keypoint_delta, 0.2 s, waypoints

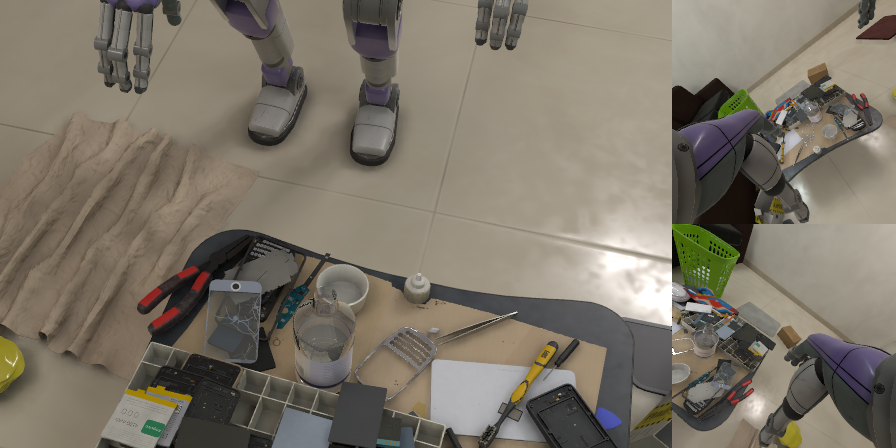R -183 667 824, 0 100 0, -25 0 -97, 96, tips 15 -12 123, 21 106 124, 4 106 125, -13 107 122. L 200 664 908, 0 100 0, 25 0 97, 96, tips 15 12 123, 21 -106 124, 4 -106 125, -13 -107 122. Camera 1268, 2 76 65, 100 -2 0

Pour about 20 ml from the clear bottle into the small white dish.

R500516500499499501499500501 L500515500
